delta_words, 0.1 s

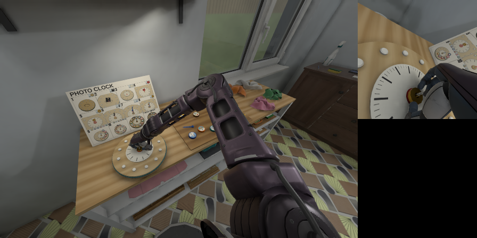R -199 522 346, -3 100 1, -99 -3 16, 15, tips 14 20 90, 14 59 91, 5 37 62, -8 34 56, -18 33 50. Base. Camera 555, 0 67 74, 100 0 0

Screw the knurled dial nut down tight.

R right 1 cw 8 close 6t500502500i501497500m500500500r500500500l500500500 B500500500
